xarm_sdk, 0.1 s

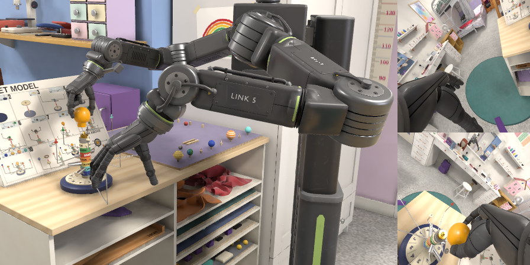R 561 -7 212, 0 0 -100, 67 74 0, 29, tips 13 9 105, 12 64 105, 5 38 53, -8 35 48, -18 35 43. L 287 471 216, 0 0 -100, -99 -17 0, 81, tips 13 10 103, 18 -89 104, 3 -90 105, -11 -90 102, -24 -88 86. Base. Camera 57 1223 525, 13 -95 -27, -99 -14 2
right.set_servo_cartesian([560.9, -7.4, 211.8, -180.0, 0.1, 138.0])
right.set_gripper_position(303)
right.move_thumb(12.8, 9.4, 104.6)
right.move_index(12.3, 63.6, 105.0)
right.move_middle(5.0, 37.8, 53.1)
right.move_ring(-8.2, 35.2, 47.6)
right.move_little(-18.2, 34.8, 43.3)
left.set_servo_cartesian([287.1, 471.4, 216.1, -179.8, 0.1, -80.1])
left.set_gripper_position(850)
left.move_thumb(12.7, 10.3, 103.3)
left.move_index(17.7, -89.1, 104.2)
left.move_middle(3.3, -89.6, 105.2)
left.move_ring(-10.5, -90.1, 102.1)
left.move_little(-23.7, -87.9, 85.7)
base.move(0.0, 0.0, 0.0)

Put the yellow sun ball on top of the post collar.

right.set_servo_cartesian([560.2, -4.6, 209.8, -180.2, 0.1, 138.4])
right.set_gripper_position(139)
right.move_thumb(13.7, 26.1, 102.8)
right.move_index(14.7, 48.4, 102.4)
right.move_ring(-8.3, 34.5, 47.2)
right.move_little(-18.0, 34.8, 43.3)
left.set_servo_cartesian([287.0, 471.3, 216.1, -179.8, 0.1, -80.1])
